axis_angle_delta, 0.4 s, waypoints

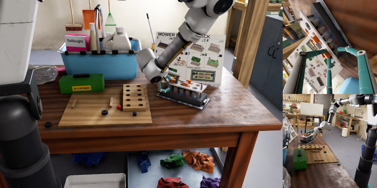R 434 -633 95, 45 -63 -63, 57 75 -34, 39, tips 0 -22 202, 33 19 199, -17 6 199. Base. Camera -524 -159 596, 84 -27 -47, -31 -95 0

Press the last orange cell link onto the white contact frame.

position: -0.3 0.1 -2.1; rotation: 0.95 0.32 0.02 1.2; gripper: 3.6; thumb: 0.0 0.6 -0.1; index: 0.0 0.0 0.0; middle: 0.7 1.1 0.2
base: 0.0 0.0 0.0
